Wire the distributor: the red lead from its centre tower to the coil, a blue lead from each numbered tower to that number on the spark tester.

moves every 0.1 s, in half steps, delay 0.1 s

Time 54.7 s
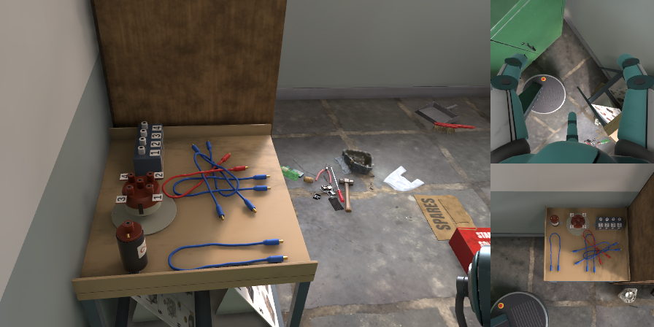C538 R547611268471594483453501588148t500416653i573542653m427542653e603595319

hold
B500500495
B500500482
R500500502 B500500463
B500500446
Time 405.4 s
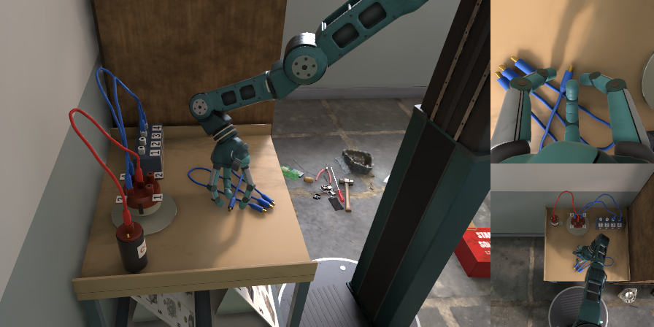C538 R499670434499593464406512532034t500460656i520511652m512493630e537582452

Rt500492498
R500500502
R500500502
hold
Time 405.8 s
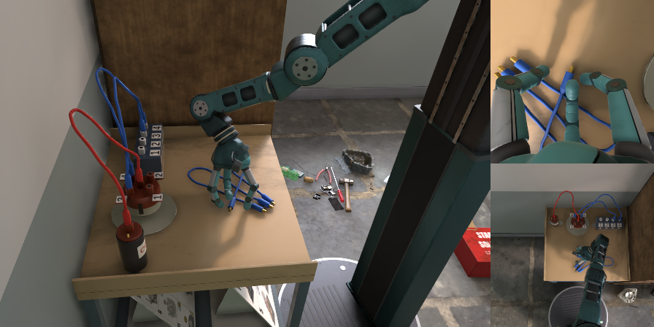C538 R499671434499593464406511532041t500449654i520512652m512493630e537582452

hold
R502498500502508498500
R506496501503516496500
R510496503505524495500
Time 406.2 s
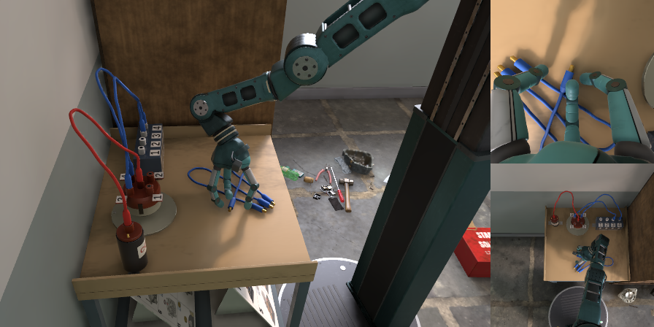C538 R499671434499593465407511534042t500449653i520512652m512493630e538583452

R509494505507530493500
R511496506507532491500
R511500506505532493500
R509502505505526495500
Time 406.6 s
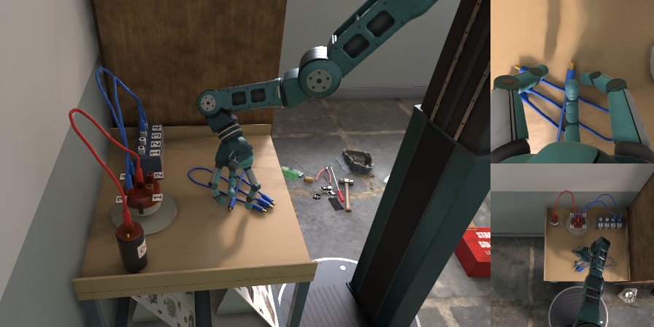C538 R501670435497595469416514552042t500448653i520512652m512493630e547589452

R505502505505520495500
R502502502503512496500
hold
hold
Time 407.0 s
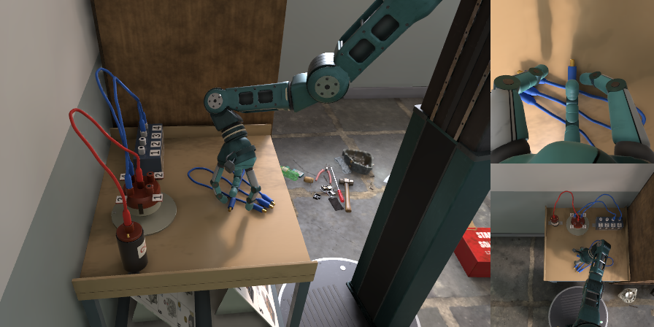C538 R502670436496596473425515564042t500448653i520512652m512493630e551592452

hold
Rt500518499
Rt500524500
Rt500523499
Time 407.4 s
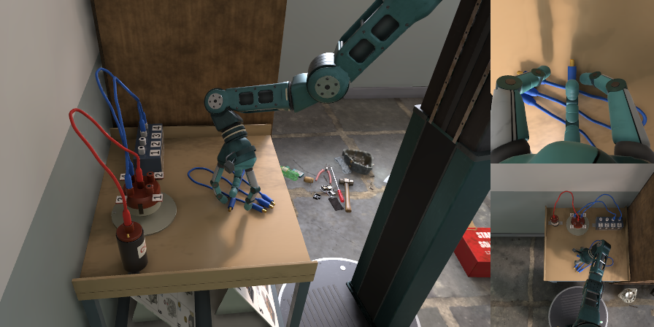C538 R502670436496596473425515565036t500458653i520512652m512493630e551592452

Rt500514499
hold
hold
hold
hold
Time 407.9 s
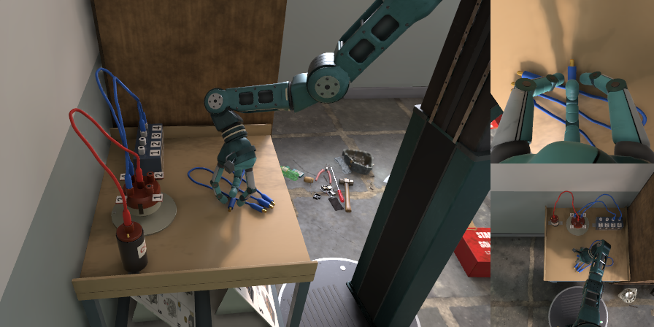C538 R502670436496596473425515565023t500477652i520512652m512493630e551592452

hold
R500500498
R501500496
hold
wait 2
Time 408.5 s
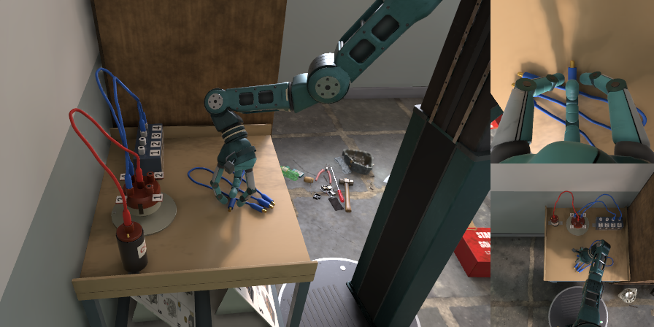C538 R502670435496596473425515565023t500477652i520512652m512493630e551592452

Rt500511500i487493497
Ri481489490
Ri481489489
Rt500505499i482490487
Rt500510497i483490487
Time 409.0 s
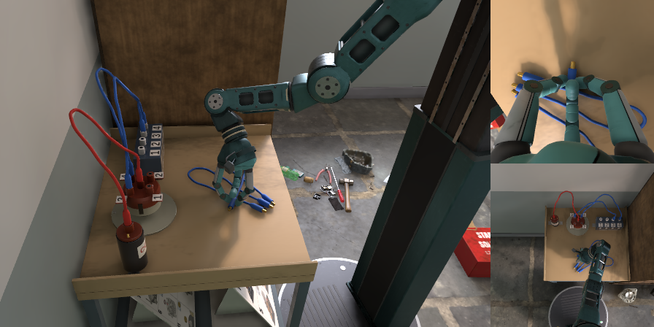C538 R502670435496596473425515565011t500483654i509505648m512493630e551592452

Rt500516494
Rt500523490i483490486
Rt500527486
Rt500528485
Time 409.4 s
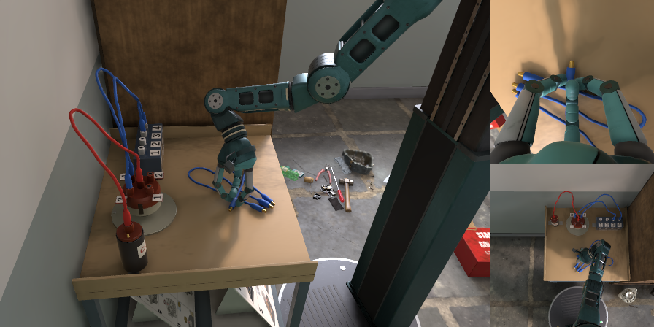C538 R502670435496596472425516565010t500483655i508505648m512493630e551592452

hold
hold
hold
R498496502501504504500t500501498
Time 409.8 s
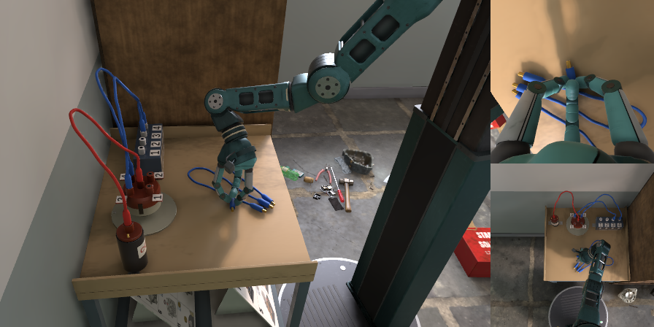C538 R502670435496596472425515565009t500488654i511507649m512493630e551592452

R496486501503506510500t500503495
R497472504505508523500t500503494
R497458506506508533500t500510492
R498448512505506539500t500520489
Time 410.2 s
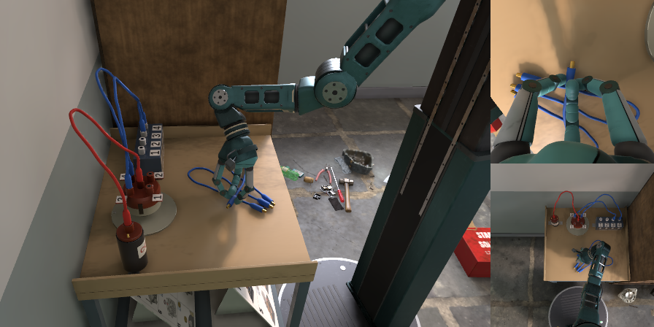C538 R501667436488596475427508567010t500480654i506504646m512493630e558596451

R498446516506500541500t500530485
R498458514505498535500
R497472510503496525500
R495486505
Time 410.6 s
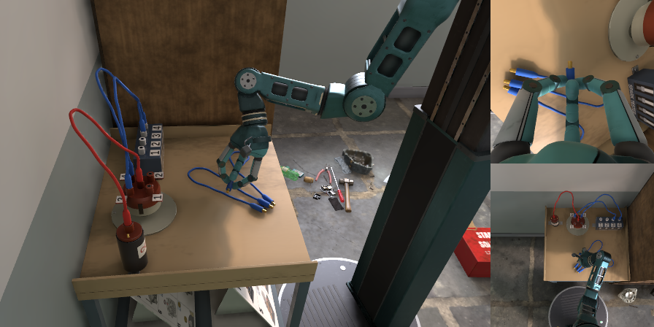C538 R500657439462590479429486569009t500486652i510506648m512493630e574601449

hold
R500500500502500500500
hold
hold
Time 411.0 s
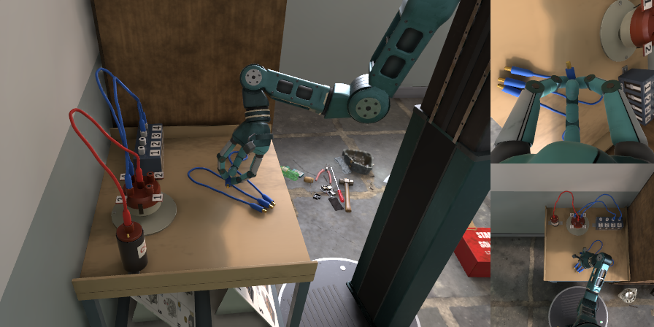C538 R499655439458588479428482568009t500487652i511506649m512493630e575602448

hold
R497494504499498504500
R497488506503496510500
R498478512505490521500
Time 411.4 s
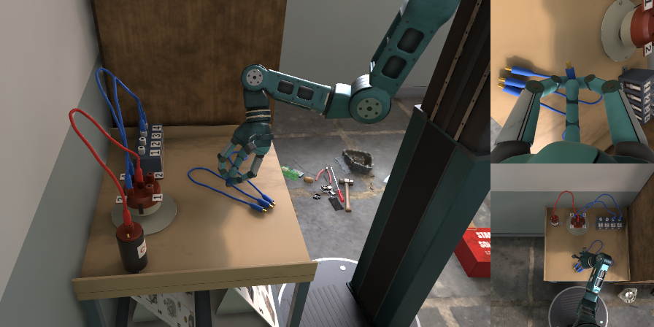C538 R500655439457588479428481567009t500487652i511506649m512493630e576602448

R500468516508486527500
R501456522511482536500
R499450524515478540500
R496448526518476543500
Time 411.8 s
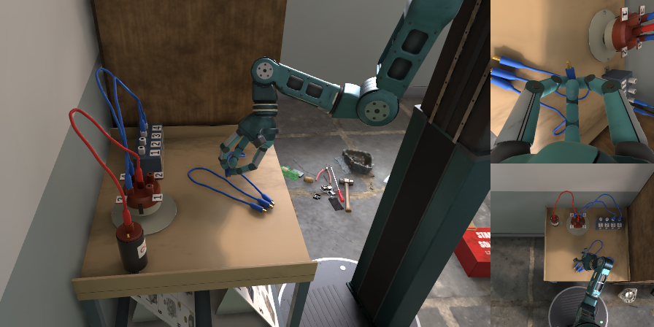C538 R499648443444580479428465559009t500487652i511506649m512493630e582603447

R496448528520476543500
R496448528521476541500
R496446528523476539500
R494446527527476538500
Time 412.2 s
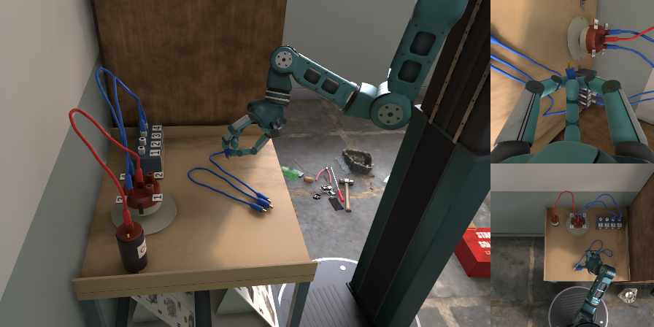C538 R498637448426563477434437541009t500487652i511506649m512493630e589604446

R494446527529476538500
R494446527529476536500
R496446528532476535500
R494446527534478531500
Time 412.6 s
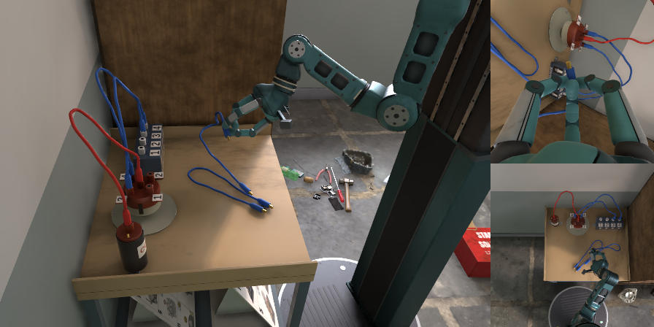C538 R496626454416547474449416516009t500487652i511506649m512493630e593604444

R494444527536478529500
R494444527539478527500
R494444527541478528500
R494444527541478526500
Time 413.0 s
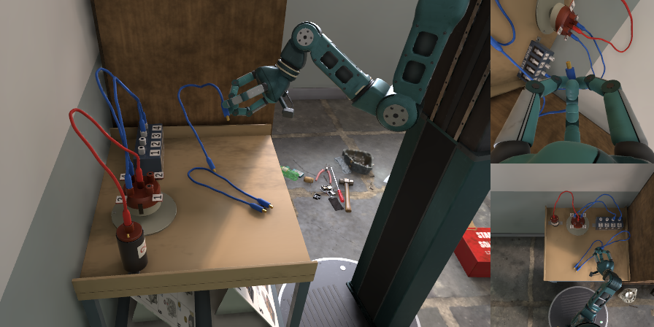C538 R495614459412536470467407486009t500487652i511506649m512493630e593604444

R494444527541480522500
R492442527544482520500
R492442527546482518500
R494442527546484516500
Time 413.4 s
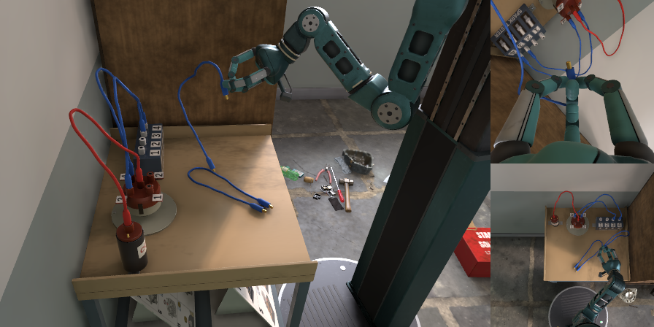C538 R494602465411531466486412455009t500487652i511506649m512493630e590604446

R494444527546484514500
R495450524543486512500
R495458522537490509500
R496468514525494507500
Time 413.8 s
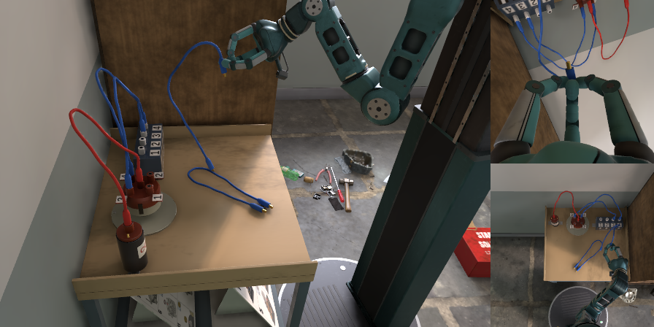C538 R493591470412533466501430428009t500488652i511506649m512493630e585603450

R497480508516496504500
R497490504508498503500
hold
R500500500
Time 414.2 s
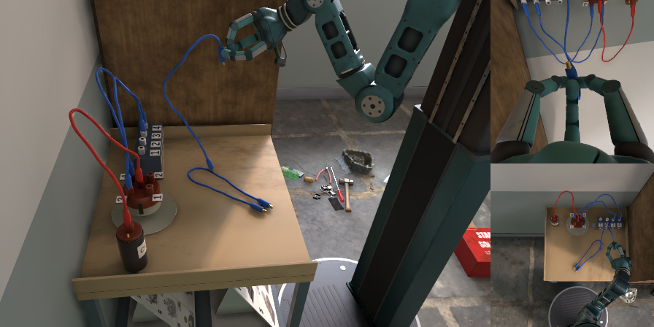C538 R492586473412535468506441420009t500488652i511506649m512493630e583603451

hold
R500502498
R499506494498500502500
R494512487495498505500
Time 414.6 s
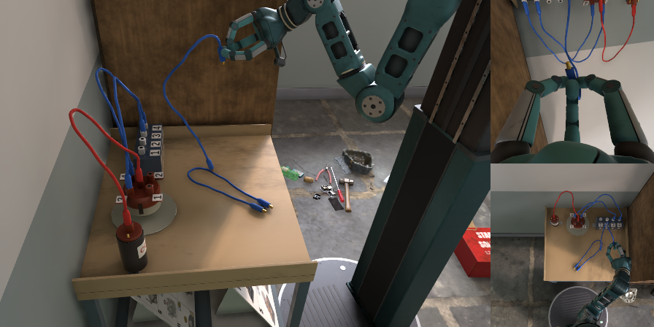C538 R492587473412534468506441420009t500488652i511506649m512493630e583603451

R487524474491496509500
R481538461488496511500
R475552448488494511500
R468562437488494511500
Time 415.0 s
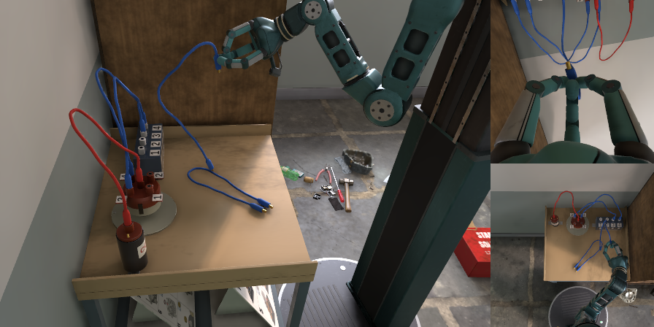C538 R490591468411528464511437423009t500488652i511506649m512493630e588603447

R463568430493492507500
R461570428495492505500
R457570430498490502500
R452570435500490500500
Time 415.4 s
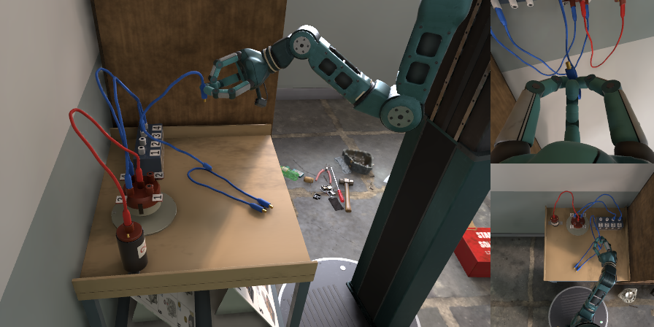C538 R482604454412521458519434427009t500488652i511506649m512493630e594604444

R444568440502488500500
R437566443500488500500
R432562448500488500500
R432560454500488500500
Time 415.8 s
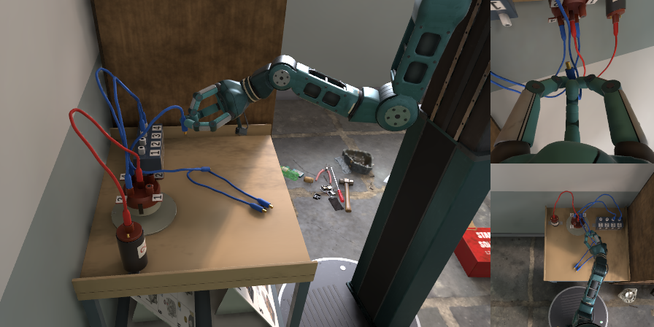C538 R471618441415521451525434429009t500488652i511506649m512493630e589604445

R438556463500490500500
R449550471500492498500
R463538477
R476528485502498500500
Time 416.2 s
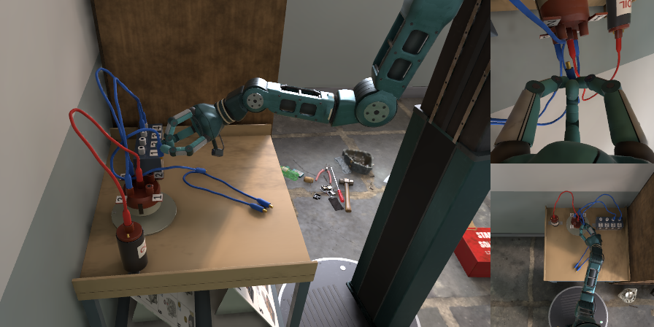C538 R459630433419521445530434431009t500488652i511506649m512493630e577602446

R487518492
R494510497
hold
R500502500500500498500
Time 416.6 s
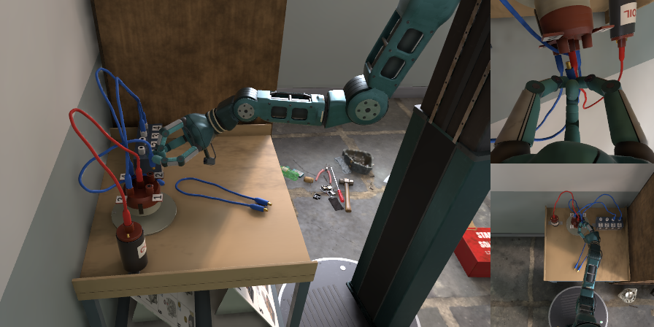C538 R455634430420521444531434431009t500488652i511506649m512493630e572601446

hold
hold
hold
hold
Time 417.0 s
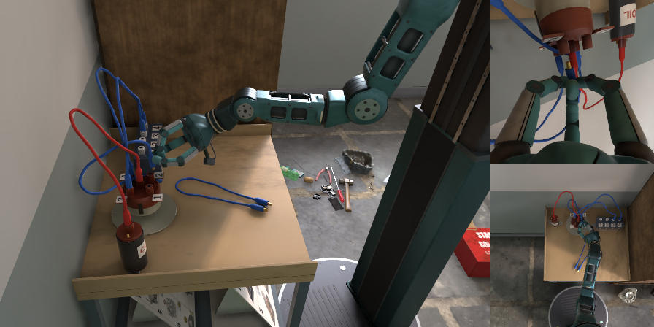C538 R455635430420522444530434431009t500488652i511506649m512493630e572601446

hold
hold
hold
hold
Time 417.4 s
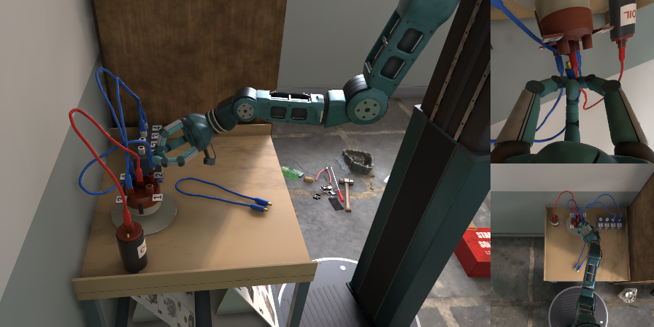C538 R455635430420522444530434431009t500488652i511506649m512493630e572601446

hold
hold
R496504499498500502500
R494510499496500501500
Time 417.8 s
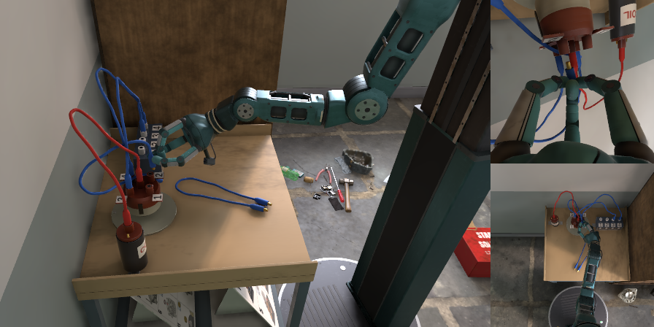C538 R455635430420521444530434431009t500488652i511506649m512493630e572601446

R492516501496500501500
R494518501496500501500
R496516499
R498512498
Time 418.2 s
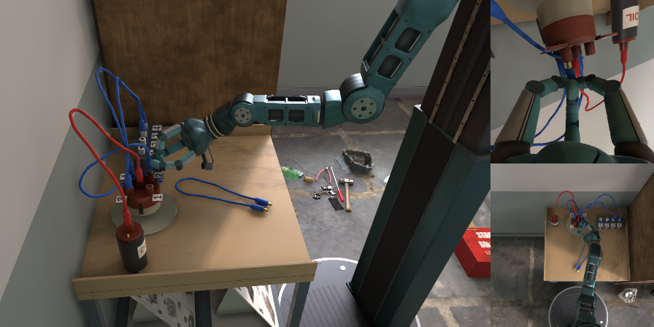C538 R454638430420519443531432433009t500488651i511506649m512493630e570600446

hold
hold
hold
hold
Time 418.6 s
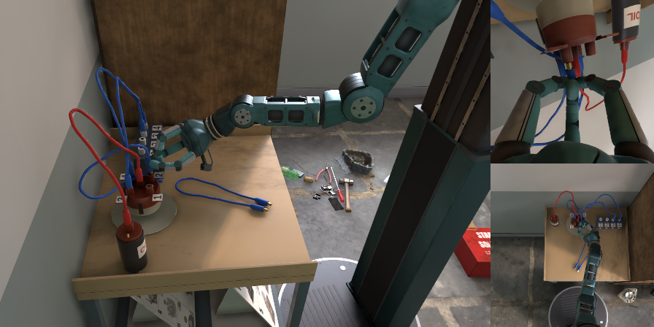C538 R454638430419518444532432434009t500488651i511507649m512493630e569600446

hold
hold
R502504500
R502498500
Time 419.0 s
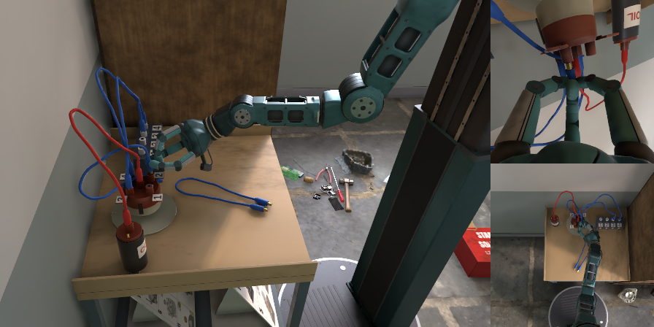C538 R454638430419518444532432434009t500488651i511507649m512493630e569600446

R498496498
R495496495
R495498495
R498506498
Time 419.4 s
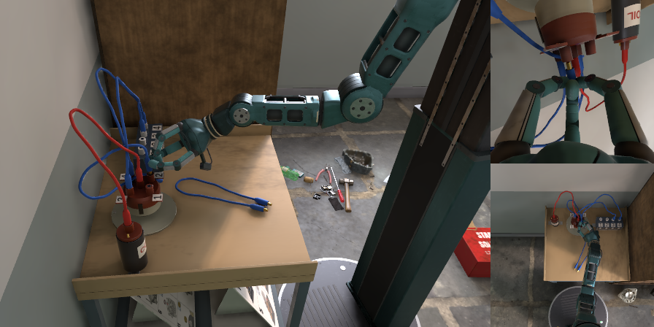C538 R453637430420519443531432433009t500488651i511507649m512493630e569600446

R500510498
R500510500
hold
hold
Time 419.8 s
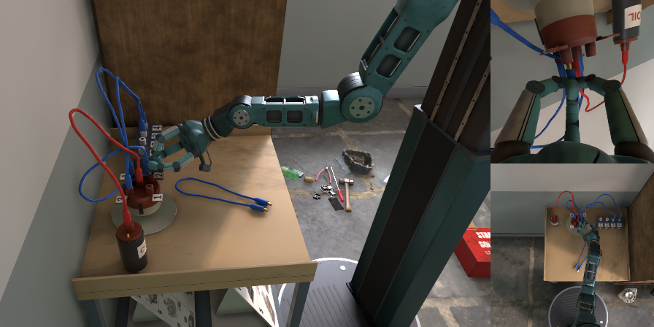C538 R453638430420518443532432433009t500488651i511507649m512493630e569600446

hold
hold
hold
hold
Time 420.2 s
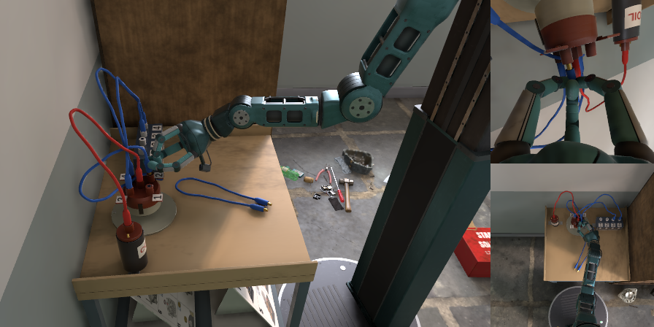C538 R453638430420518443531432434009t500488651i511507649m512493630e569600446

R502510500
hold
R504512501
R504514501
R502514500
R502514500
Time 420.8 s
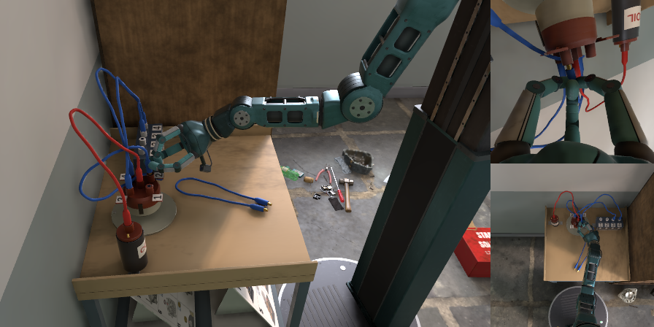C538 R453638430419518443532432434009t500489651i511507649m512493630e569600446

hold
R502514500
R502512500
hold
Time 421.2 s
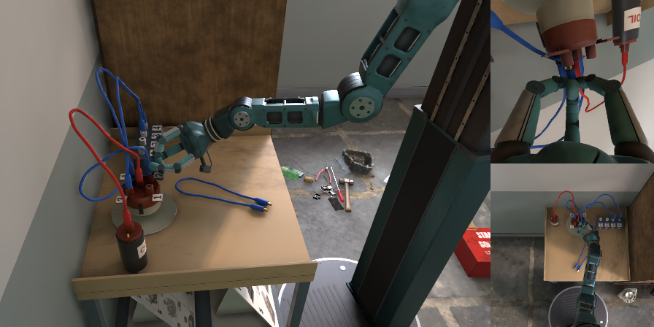C538 R453639430419518443532432434009t500489651i512507649m512493630e569600446

hold
hold
R502512500
R502514500
R502516500
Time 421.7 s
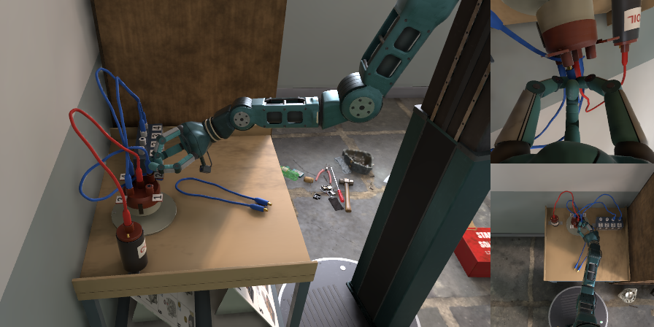C538 R453639430419518443532432434009t500489651i512507649m512493630e569600446

hold
R504518501
hold
R504520501
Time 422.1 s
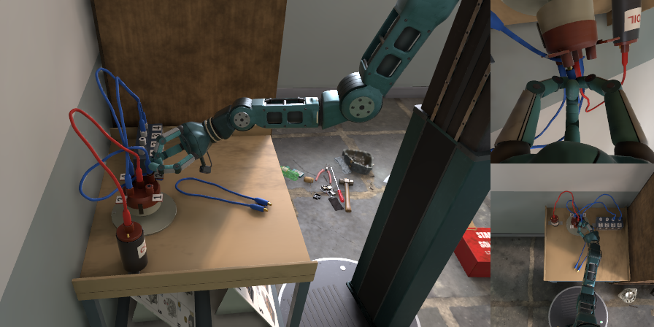C538 R453639430419517443532432434009t500489651i512507649m512493630e568600446

R502522500
R502522500
R504524501
hold
